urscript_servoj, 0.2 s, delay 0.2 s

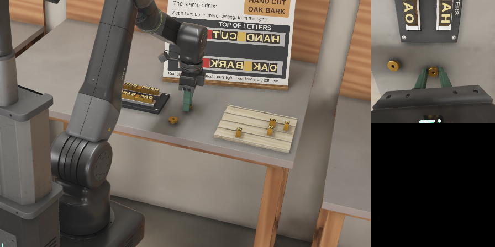R joints -5 38 82 0 60 -103, 577 -19 866, 0 0 -100, 95 31 0, 28. Torso joints 368. Camera -920 -749 1800, 77 38 -52, 48 -88 7
servoj([-0.0890, 0.6710, 1.4329, 0.0001, 1.0406, -1.7942])
rq_move(189)
set_torso([0.368])

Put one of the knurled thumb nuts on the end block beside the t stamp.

servoj([-0.0891, 0.6563, 1.4340, -0.0014, 1.0464, -1.7933])
rq_move(212)
